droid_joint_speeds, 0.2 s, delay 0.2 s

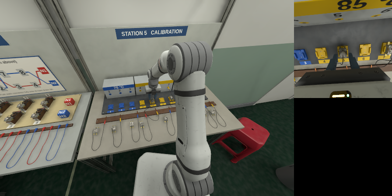R joints -18 29 104 0 47 2, 556 163 62, 0 0 -100, 27 -96 0, 36. Torso joints 405. Base. Head 5 46. Camera 4 157 637, 69 6 -72, 9 -100 0

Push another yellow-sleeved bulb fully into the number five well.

[0.04, -0.42, 0.61, 0.02, -0.34, -0.18, 0.78, 0.000, 0.000, 0.000, 0.00, 0.00, 0.00]
